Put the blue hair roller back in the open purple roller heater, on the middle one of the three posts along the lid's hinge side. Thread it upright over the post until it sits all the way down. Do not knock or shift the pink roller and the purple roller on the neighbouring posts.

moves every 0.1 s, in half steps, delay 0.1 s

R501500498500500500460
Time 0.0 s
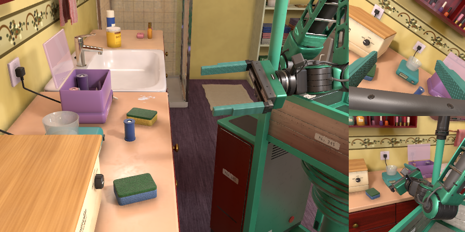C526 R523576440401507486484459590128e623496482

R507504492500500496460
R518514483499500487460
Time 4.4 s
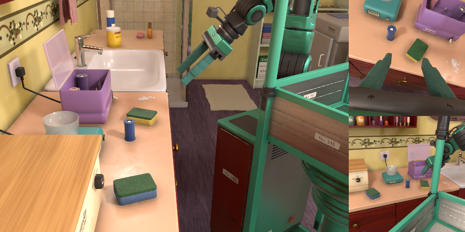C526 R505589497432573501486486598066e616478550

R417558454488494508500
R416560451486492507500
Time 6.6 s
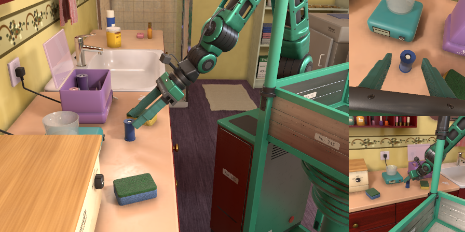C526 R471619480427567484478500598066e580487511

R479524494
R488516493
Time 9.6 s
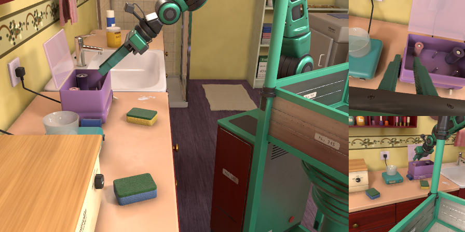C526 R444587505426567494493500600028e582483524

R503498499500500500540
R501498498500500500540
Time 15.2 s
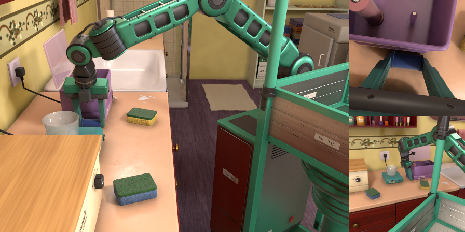C526 R435631496496596526600503504063e529526502

R535464478
R558464474500502500500
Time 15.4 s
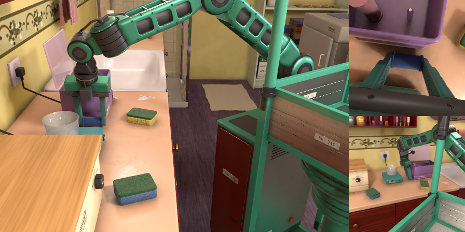C526 R437628494496597526600503504063e530525501

R577470475500504500500
R592476475501510498500
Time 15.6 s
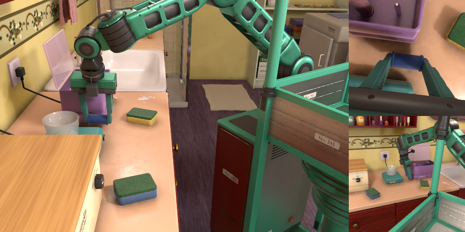C526 R444624492496597526600504503063e535520501

R597484473501516498500
R597496468501518498500
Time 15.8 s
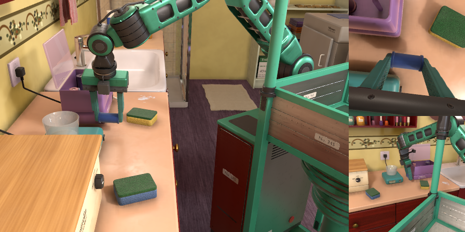C526 R454622489497597526600503499063e540513502

R598506466501518498500
R588518469501516498500
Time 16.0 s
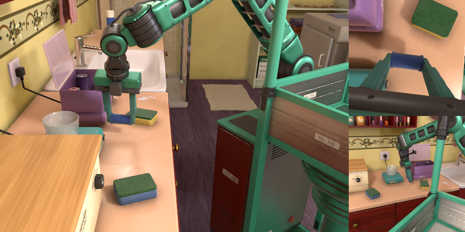C526 R464622486498597526600504493063e545509504

R577526471500514500500e500488526
R560532475499510497500
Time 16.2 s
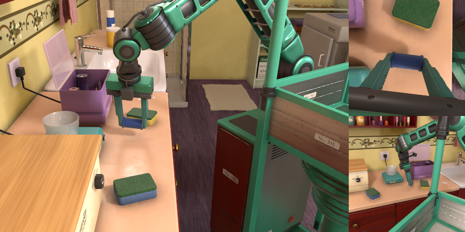C526 R473625483500596526599504487063e548506504

R542532482
R529528488
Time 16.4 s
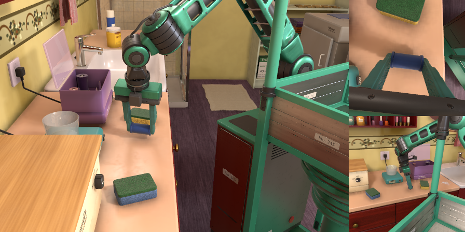C526 R479628481501597526599503484063e548505506

R516518493
R506510496
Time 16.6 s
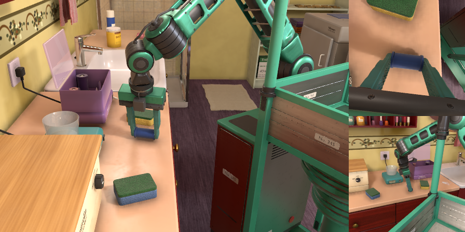C526 R481631480502597526599503484063e548506506

hold
R501500498
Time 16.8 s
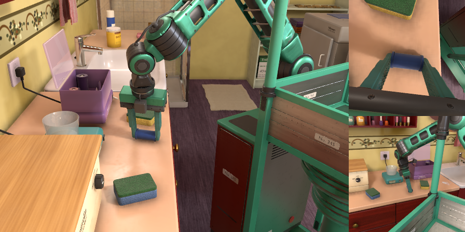C526 R482632480502597526599502484063e548506506

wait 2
R501500498502500501517
hold
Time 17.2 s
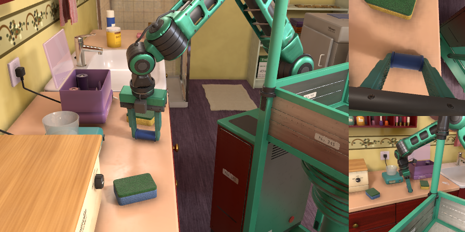C526 R482632480502597526599503484063e548506506

hold
hold
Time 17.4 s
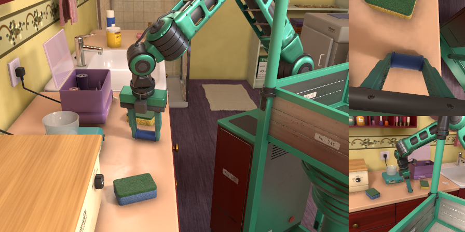C526 R482632480501596527599503484063e548506505

hold
hold
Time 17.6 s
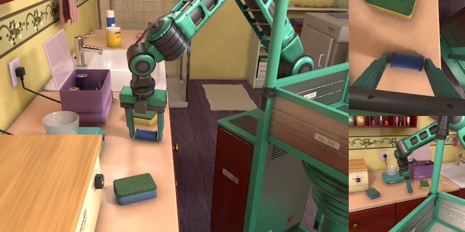C526 R482632480501596527599503484080e548506505

R500488500
R498466499498500499500
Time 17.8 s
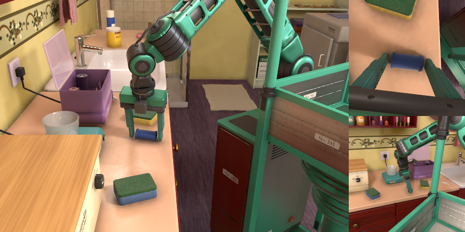C526 R482632480502596527599503484080e548506505

R497458497494492498500
R497470497490482494500
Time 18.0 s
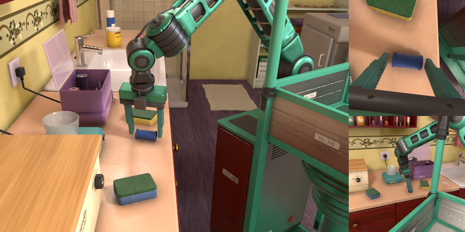C526 R481628480502597525599502484080e549505506

R500484496486474488500
R500486496484470487500
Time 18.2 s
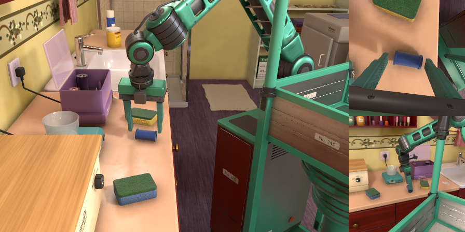C526 R481625480503598521600499492080e550503509

R500486496482468486500
R500484496482468486500
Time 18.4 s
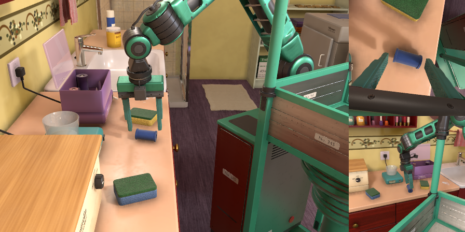C526 R481624479505599516600494504080e550502512

R498484495482468486500
R496486494482468486500
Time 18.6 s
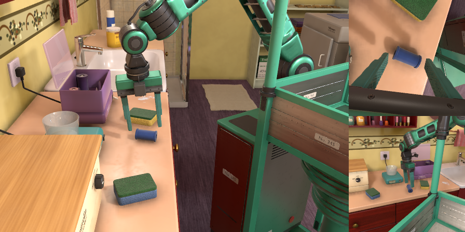C526 R481622479509599510598489517080e549501516

R496488498482470486500
R494488498482468486500
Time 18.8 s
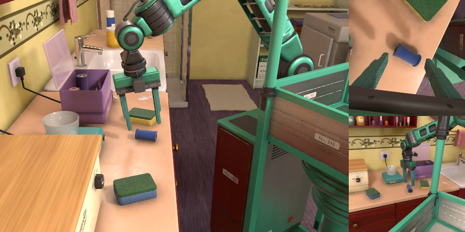C526 R480621479513599505595486529080e548501519

R494488498482468486500
R494490498482468486500
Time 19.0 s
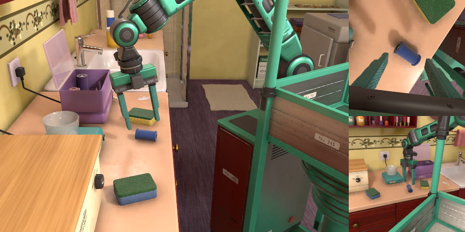C526 R480620479518598501590483541080e546502521

R494490500482470486500
R491492501482470486500
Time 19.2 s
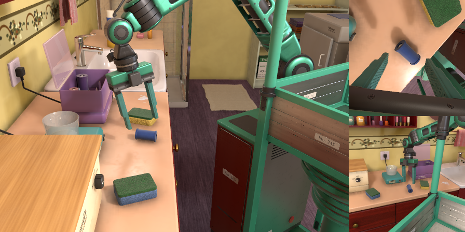C526 R479619479523597497583482552080e544503524

R491494501482468486500
R492496499480468485500
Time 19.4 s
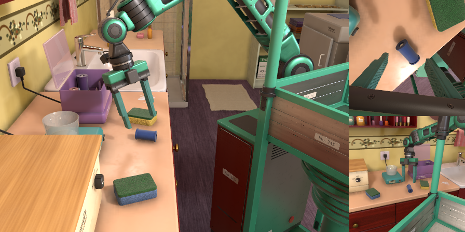C526 R478618479529596493576482563080e540505526

R491498501482468486500
R490500503482470486500
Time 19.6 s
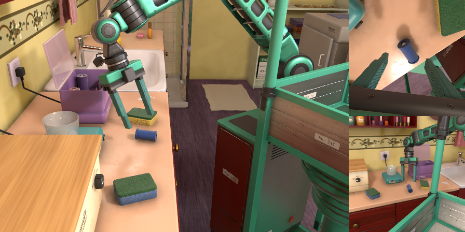C526 R477618479535593490567483573080e536508529

R492500499482468486500
R492502503482468486500
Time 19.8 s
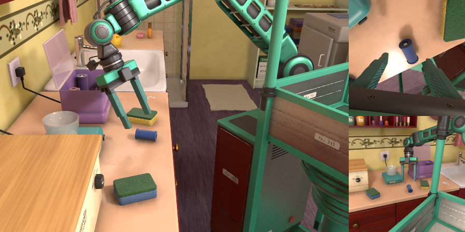C526 R476618479540591489557485581080e532512530

R494502500482468486500
R492502503482468486500
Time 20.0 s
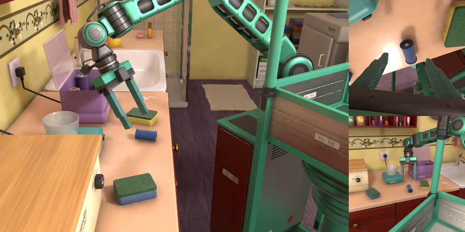C526 R475618480546588488546488588080e528516532

R493502501482470486500
R495504502484472487500
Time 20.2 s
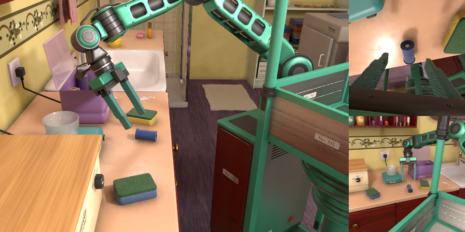C526 R474618480552585488534492594080e523522533

R494504504487476488500
R497502501489480491500
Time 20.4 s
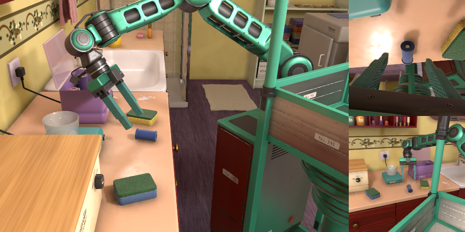C526 R473619481557582489524496597080e519528534

R500502500492486493500
R501500498
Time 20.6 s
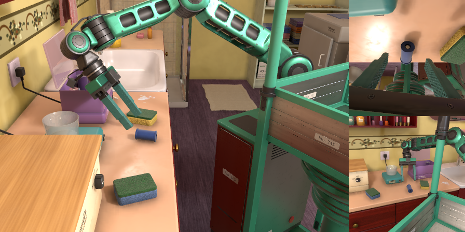C526 R473619481560579490518499598080e516532535

hold
hold
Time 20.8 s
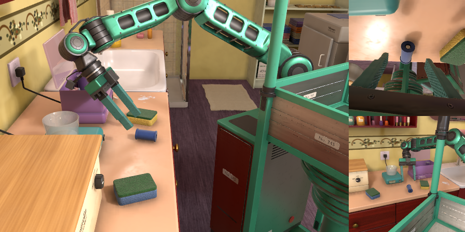C526 R473619481561579490516500599080e514534535

hold
R512522496500500500480
R521544496
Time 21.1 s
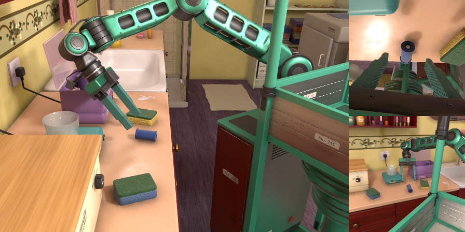C526 R473619481561579490516500599080e514534535

R524550495
R521544496
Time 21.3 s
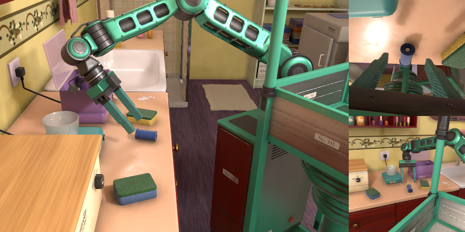C526 R475624481561578490516500599080e515534534

R515534495
R510522497500498500500
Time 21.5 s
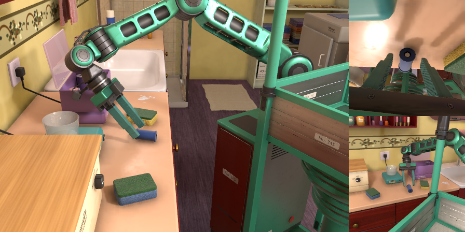C526 R477629480561578490516500599060e515534534

R505510498
hold
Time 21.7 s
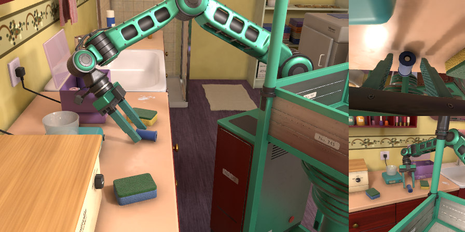C526 R478631480562578491515500599060e514534533

hold
hold
hold
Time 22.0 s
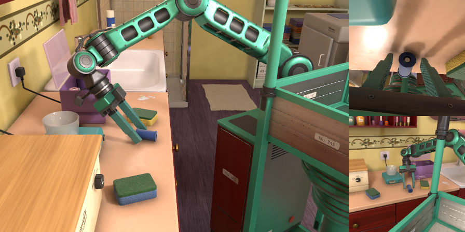C526 R478632480562578491515500599060e514535533

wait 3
R500498500500500500471
hold
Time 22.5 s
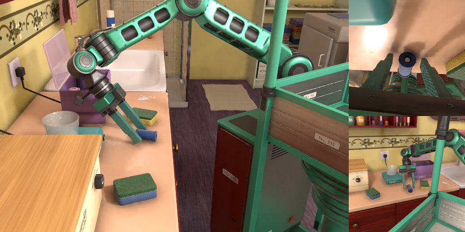C526 R478632480562578491515500599060e514535533

hold
hold
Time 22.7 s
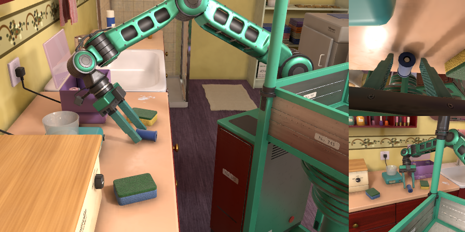C526 R478632480562578491515500599042e514535533

hold
R503500499500500500494
R503490499501500503500
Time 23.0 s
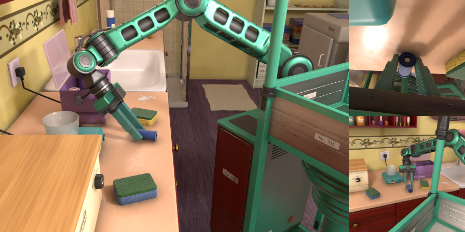C526 R478632480562578491515500599035e514535533

R500474500500500504500
R497458501502500512500
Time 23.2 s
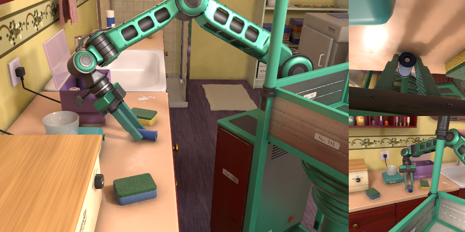C526 R478631480561579491515500599035e515534533

R494448504503500520500
R490440504505500530500
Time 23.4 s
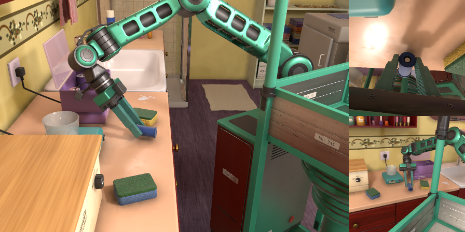C526 R478627481558581491515500599035e517530533

R485436511505498536500
R481434516506498539500
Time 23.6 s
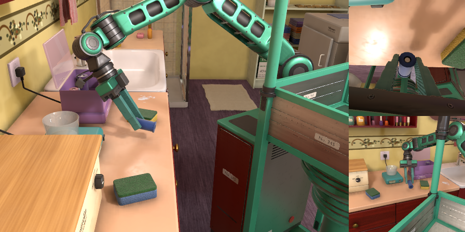C526 R477621481550586492515500599035e524521530

R478434523507498537500
R474436528507498537500e578436484
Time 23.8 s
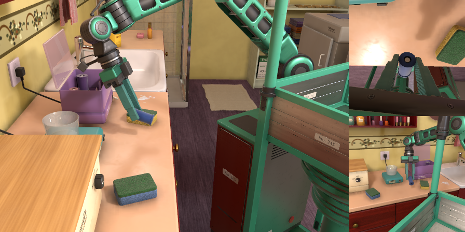C526 R474614483537593494514501599035e534511526

R469438533507498537500e576442488
R465440538506500539500e572452486
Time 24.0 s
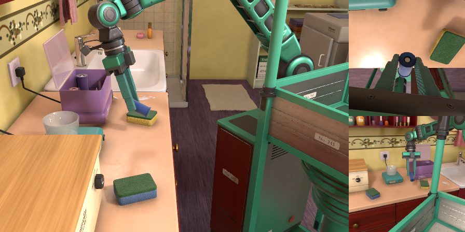C526 R472607486524597496514501599035e543503523

R462444541506500539500
R458450545506498539500
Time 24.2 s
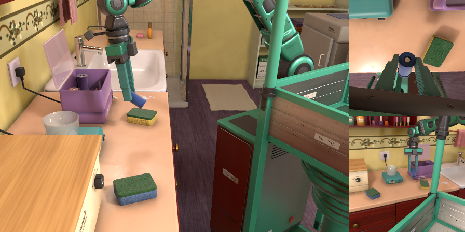C526 R468601490511599497513501599035e553497521

R453454548507498537500
R450460549507500537500
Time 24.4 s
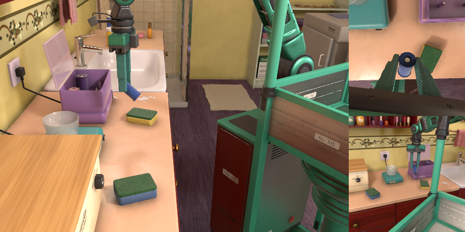C526 R463596495497600499513502599035e561493519

R447464550506500539500
R447468550506498539500
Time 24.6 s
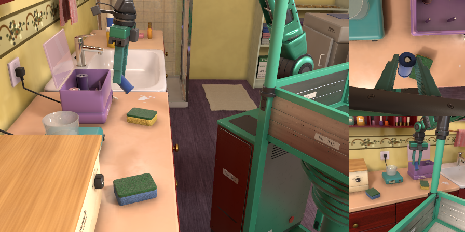C526 R458591501483599501512501599035e566490519

R442472552506498539500
R438476551507500537500
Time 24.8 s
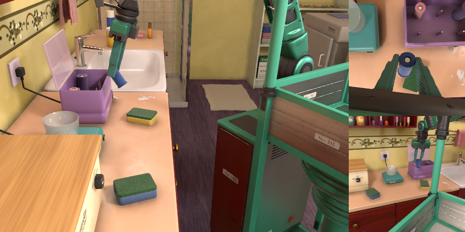C526 R452588506470595502511502599035e571488520

R437480548507500537500
R438486546506500539500
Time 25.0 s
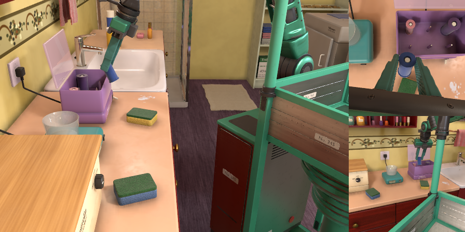C526 R445585512457590504511501599035e573487521

R436488547506498539500
R433490544506498539500
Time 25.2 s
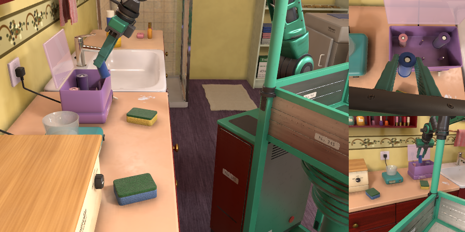C526 R439584517445583505511501599035e574487521

R431492541506500539500
R432498539504500532500
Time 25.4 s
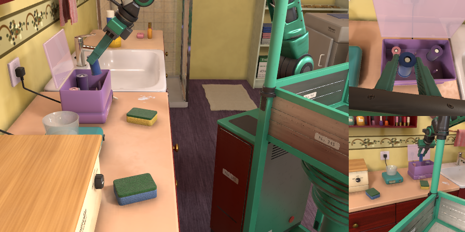C526 R431582522434575506510500600035e573487521

R437504533501500518500
R448506528
